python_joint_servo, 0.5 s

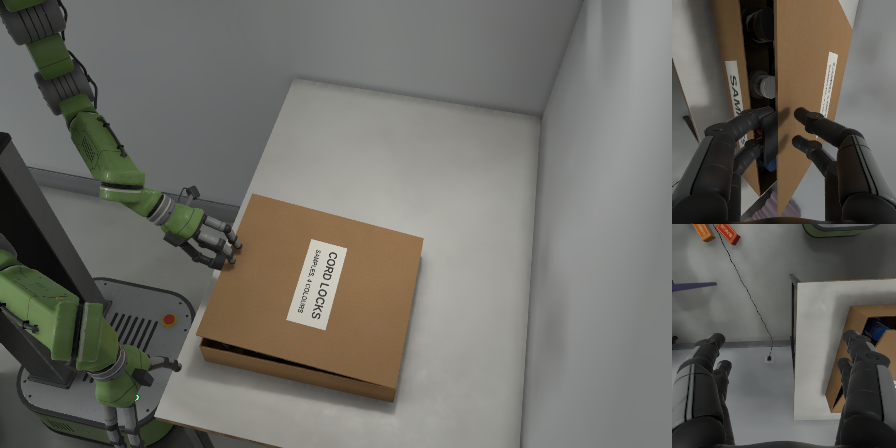R joints 24 -16 45 81 139 127 23, 459 -350 180, 17 0 -99, 1 100 0, 126, tips 18 -74 146, 18 74 147, -18 74 147, -18 -74 147. L joints -43 -18 14 97 125 71 32, 471 2 128, 74 -1 -67, 67 -1 74, 21, tips 19 18 147, 18 -19 147, -18 -19 147, -18 18 146. Torso joints 839. Base. Camera 857 -662 1220, -14 58 -80, 97 23 0
right.servo_j([0.423, -0.273, 0.789, 1.416, 2.427, 2.214, 0.395])
right.gripper.move(0.126)
right.move_thumb(0.018, -0.074, 0.146)
right.move_index(0.018, 0.074, 0.147)
right.move_middle(-0.018, 0.074, 0.147)
right.move_ring(-0.018, -0.074, 0.147)
left.servo_j([-0.758, -0.307, 0.241, 1.701, 2.182, 1.232, 0.552])
left.gripper.move(0.021)
left.move_thumb(0.019, 0.018, 0.147)
left.move_index(0.018, -0.019, 0.147)
left.move_middle(-0.018, -0.019, 0.147)
left.move_ring(-0.018, 0.018, 0.146)
torso.move(0.839)
base.move(0.000, 0.000, 0.000)

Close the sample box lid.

right.move_index(0.018, 0.073, 0.147)
right.move_ring(-0.018, -0.073, 0.147)
left.servo_j([-0.770, -0.285, 0.193, 1.637, 2.169, 1.152, 0.653])
left.gripper.move(0.020)
left.move_index(0.018, -0.018, 0.147)
left.move_ring(-0.018, 0.018, 0.147)
